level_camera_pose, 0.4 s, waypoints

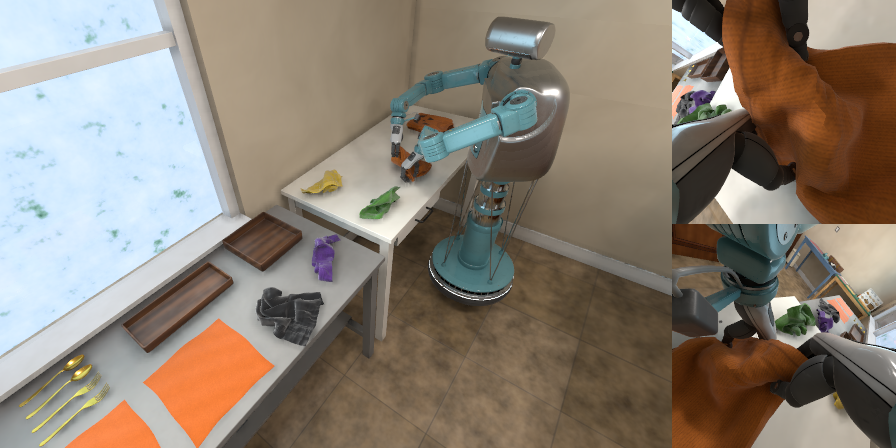R 256 848 1505, 3 100 9, -33 10 -94, 2, tips 17 40 123, 21 57 126, 6 57 125. L 326 937 1431, 24 97 8, 92 -25 32, 22, tips 16 -32 122, 21 -67 124, 4 -72 124. Base. Camera 1759, -3 65 76, 100 4 0
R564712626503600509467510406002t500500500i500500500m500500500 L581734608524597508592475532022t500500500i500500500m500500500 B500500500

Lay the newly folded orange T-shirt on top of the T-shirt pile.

R564712626503600509467510406000t503535481i498473487m499487494 L582734608524597508592475532023t499504502i500501500m500505501
